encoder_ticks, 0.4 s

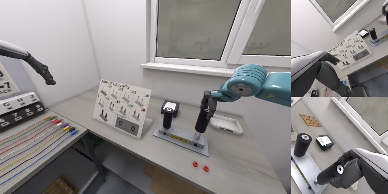R joints 123 40 -98 97 -108 72 -119, 633 -185 215, 0 0 -100, 100 -1 0, 43, tips 15 17 124, 24 74 125, 6 74 125. L joints 157 79 -81 118 104 -109 41, 380 364 398, 0 0 -100, -100 0 0, 96, tips 15 12 123, 21 -106 124, 4 -106 125. Torso joints 171. Base. Head 12 29. Camera 219 19 499, 86 18 -48, 21 -98 0
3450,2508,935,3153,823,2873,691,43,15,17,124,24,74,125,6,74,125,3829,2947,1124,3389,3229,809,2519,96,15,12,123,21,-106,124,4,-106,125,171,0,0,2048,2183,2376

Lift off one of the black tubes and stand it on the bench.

3526,2473,989,3067,912,2955,610,28,16,35,121,23,64,123,6,66,123,3829,2948,1124,3390,3229,809,2519,96,15,12,123,21,-106,124,4,-106,125,171,0,0,2048,2183,2376
